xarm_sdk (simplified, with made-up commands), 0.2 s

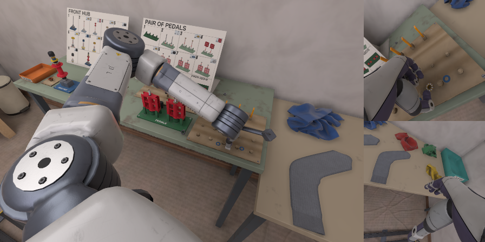R 425 -441 254, 0 0 -100, 100 0 0, 96, tips 15 -12 123, 21 106 124, 4 106 125, -13 107 122, -28 104 102. L 506 236 17, 0 0 -100, -92 -40 0, 17, tips 17 -25 106, 17 -69 108, 7 -43 74, -10 -40 66, -22 -39 59. Base. Head 47 46. Camera 104 59 534, 47 51 -72, 74 -68 0
right.set_servo_cartesian([425.2, -440.6, 254.2, 180.0, 0.0, 90.0])
right.set_gripper_position(850)
right.move_thumb(15.0, -12.0, 123.1)
right.move_index(21.1, 105.6, 124.2)
right.move_middle(4.0, 106.3, 125.3)
right.move_ring(-12.5, 106.7, 121.6)
right.move_little(-28.1, 104.4, 102.2)
left.set_servo_cartesian([505.7, 235.7, 17.4, -179.9, -0.1, -66.3])
left.set_gripper_position(146)
left.move_thumb(17.4, -24.7, 106.4)
left.move_index(16.9, -69.1, 107.8)
left.move_middle(6.6, -43.2, 73.7)
left.move_ring(-9.6, -40.0, 65.7)
left.move_little(-21.5, -39.4, 59.5)
base.move(0.0, 0.0, 0.0)
head.move(47.4, 45.8)

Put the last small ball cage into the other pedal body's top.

right.set_servo_cartesian([425.3, -440.5, 254.1, 180.0, 0.0, 90.0])
right.move_thumb(14.9, -12.0, 123.1)
left.set_servo_cartesian([506.0, 236.2, 0.8, -179.9, -0.1, -66.4])
left.set_gripper_position(149)
left.move_thumb(17.3, -24.5, 106.4)
left.move_index(17.2, -68.8, 107.6)
left.move_middle(6.5, -43.3, 73.4)
left.move_ring(-9.6, -40.1, 65.4)
left.move_little(-21.4, -39.4, 59.1)
base.move(-0.1, 0.0, 0.0)
